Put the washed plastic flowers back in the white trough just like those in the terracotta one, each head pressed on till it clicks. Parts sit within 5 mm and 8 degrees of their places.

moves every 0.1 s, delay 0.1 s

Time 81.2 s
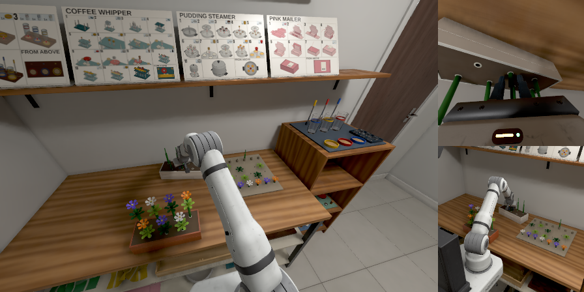C535 R433674435474587541414499448027e484569343

R537483473500502500500
R547488479500503500500
R553495490500503500500
R555498499500503500500
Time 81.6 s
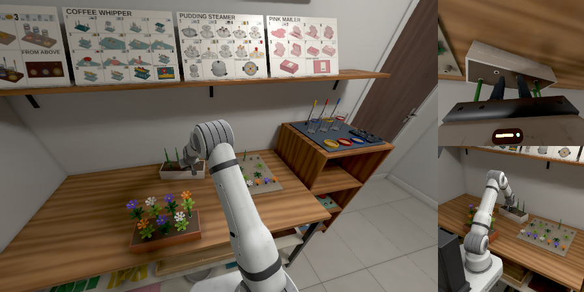C535 R448667425475587543413499450027e492555336

R556500505499504500500
R556500509499505500500
R555500512500505499500
R554500515500505499500
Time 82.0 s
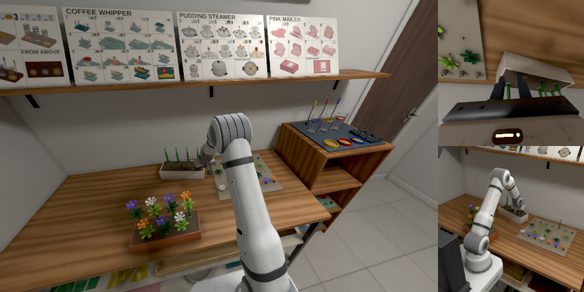C535 R471666426477587544411499455027e504551336

R554500517500505500500
R554500518500505500500
R554500519500505499500
R553500520500506499500
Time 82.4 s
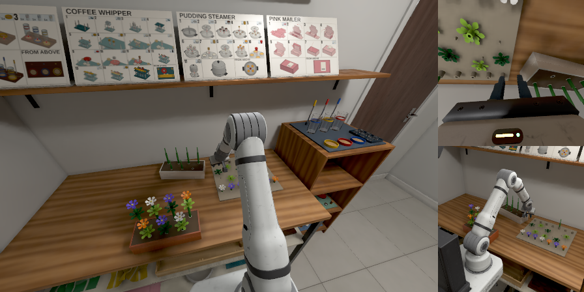C535 R493666433480587545408499462027e514552339

R552500521501506500500
R552500522501505500500
R551500523500505500500
R551500523500505500500
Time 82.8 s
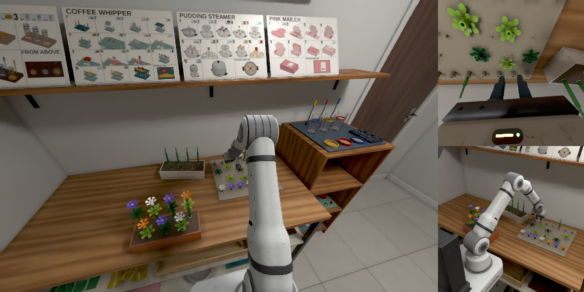C535 R515666442484587547405499469027e524555343

R550503525500505500500
R548506527500504499500
R543512531500504499500
R537517533501503500500
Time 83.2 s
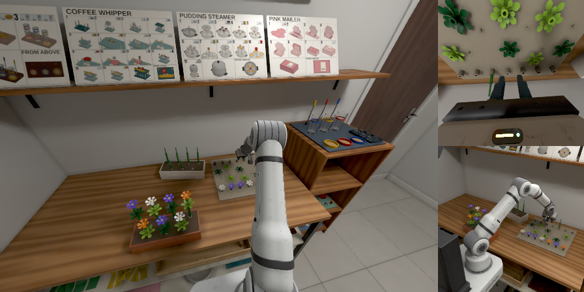C535 R536668452487587547403499475027e534563349

R526521532501502500500
R515522528
R504518519
R500511510
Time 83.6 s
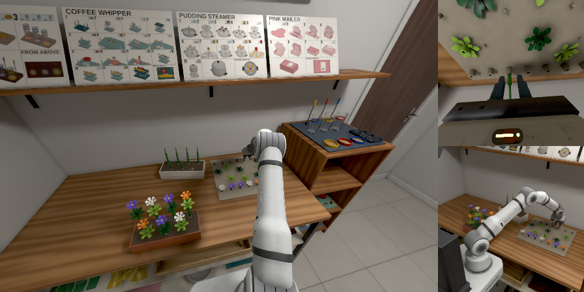C535 R547676465488587548402499478027e540578357

R499504505501501500500
R499502502
R499502501
hold
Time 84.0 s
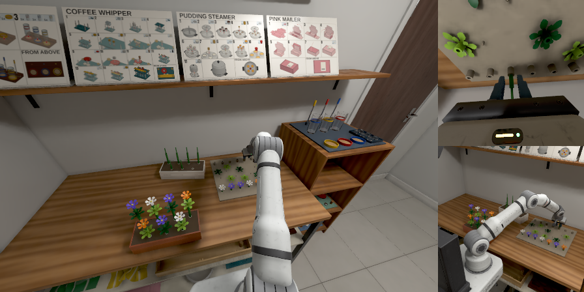C535 R548679468489587549402499479027e540582360

hold
hold
R499501503
R499503506500500499500
R498506510
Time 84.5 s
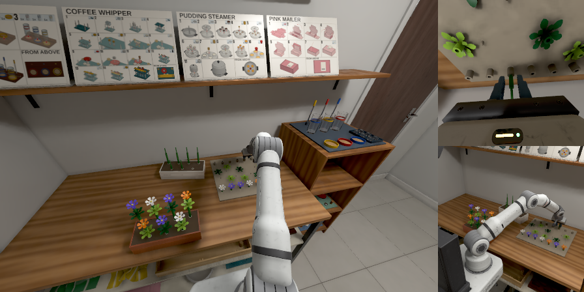C535 R547680469489587549402499479027e540583360

R497507514
R497506515
R498504514
R498502510
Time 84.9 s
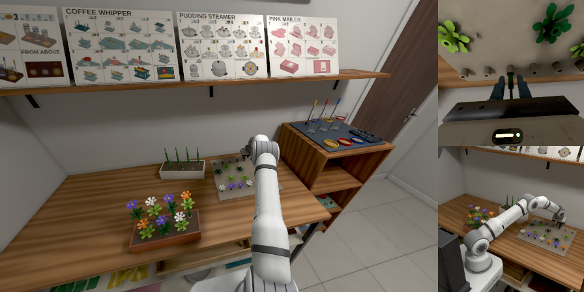C535 R546682474490587548402500479027e539590363

R499501506
hold
R500500500
R500500500
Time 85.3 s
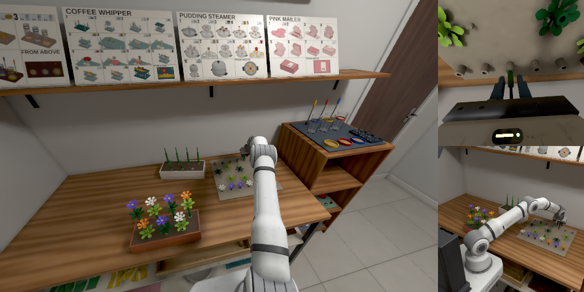C535 R546683477490587548402500479027e538594364

R500500500500500500474
R500500500
hold
hold
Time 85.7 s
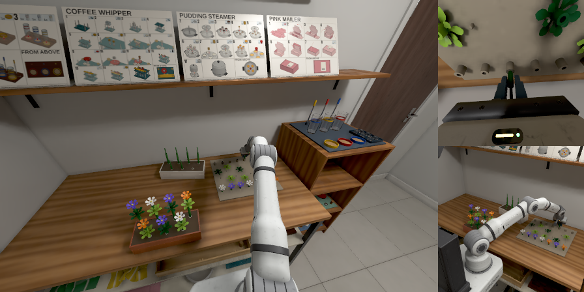C535 R546683477490587548402500479012e538594364

hold
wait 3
R500492500
R500482500
R498470498
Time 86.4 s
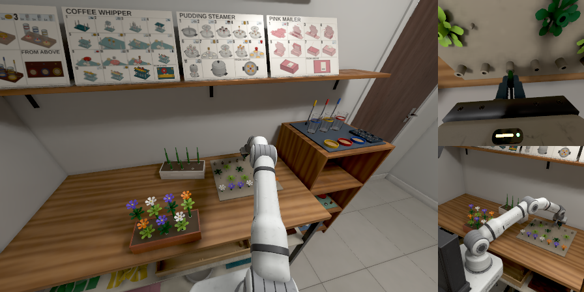C535 R546682477490587549402500479011e538594364

R493463496
R479463491500501500500
R464469485
R453476481500502500500
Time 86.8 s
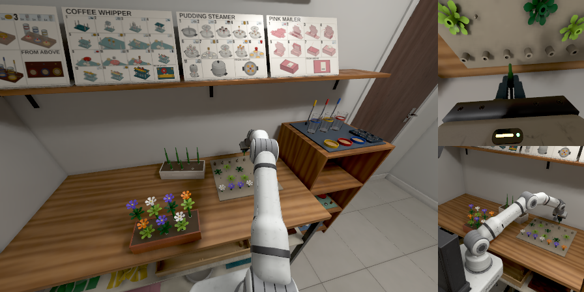C535 R542669475490587549402500479011e536584361

R449482479499503500500
R448487478499504500500
R447491478500504500500
R447492478500503500500
